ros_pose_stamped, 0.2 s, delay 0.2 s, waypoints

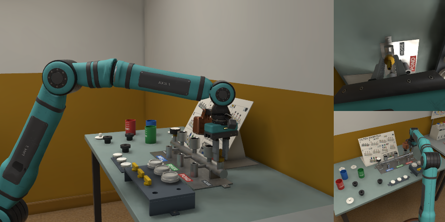R 832 -262 91, 0 0 -100, -97 -25 0, 27. Camera 380 -1315 439, 24 96 -16, 97 -24 0
pose: {position: {x: 0.8320, y: -0.2621, z: 0.0912}, orientation: {x: -0.789, y: 0.614, z: -0.002, w: 0.000}}
gripper: {position: 0.0266}

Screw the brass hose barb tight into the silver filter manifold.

pose: {position: {x: 0.8316, y: -0.2619, z: 0.0910}, orientation: {x: -0.395, y: 0.918, z: 0.001, w: 0.000}}
gripper: {position: 0.0188}
